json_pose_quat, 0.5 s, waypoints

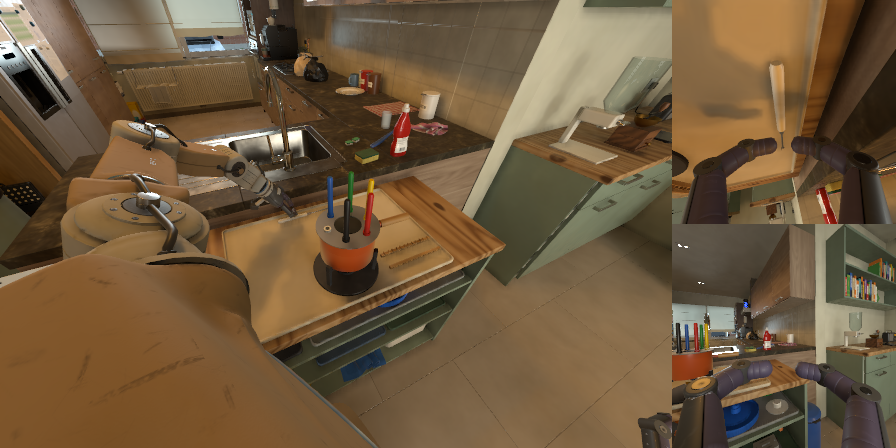R 429 -159 225, 66 71 25, 74 -67 -6, 23, tips 0 -20 130, 0 19 130. L 381 677 56, 58 -1 -82, 25 95 17, 14, tips 0 16 130, 0 -15 130. Base. Head 50 42. Camera 70 66 591, 47 57 -67, 77 -64 0
{"right": {"position": [0.429, -0.159, 0.225], "rotation": [0.338, -0.570, -0.229, -0.713], "gripper": 0.023, "thumb": [0.000, -0.020, 0.130], "index": [0.000, 0.019, 0.130]}, "left": {"position": [0.381, 0.677, 0.056], "rotation": [0.299, 0.147, 0.942, 0.043], "gripper": 0.014, "thumb": [0.000, 0.016, 0.130], "index": [0.000, -0.015, 0.130]}, "base": [0.000, 0.000, 0.000], "head": [0.876, 0.737]}

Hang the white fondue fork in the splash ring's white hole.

{"left": {"position": [0.380, 0.683, 0.010], "rotation": [0.290, 0.155, 0.942, 0.060], "index": [0.000, -0.014, 0.130]}, "head": [0.873, 0.737]}
